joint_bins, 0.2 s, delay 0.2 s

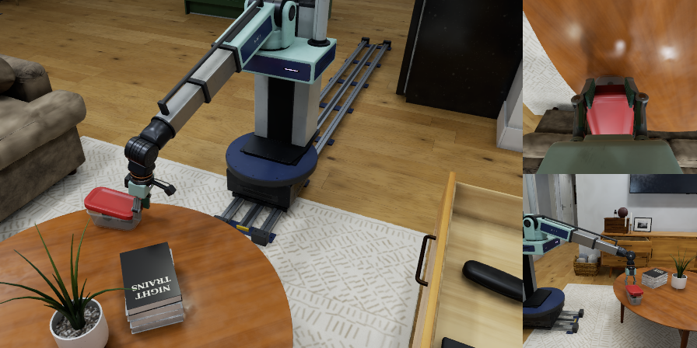R joints 5 74 157 152 -10 -71 76, 793 -100 464, 4 -17 -99, 98 22 0, 49. Torso joints 416. Camera 1545 657 1333, -74 -34 -59, -42 91 1

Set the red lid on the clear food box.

132 129 129 129 139 124 121 95 128
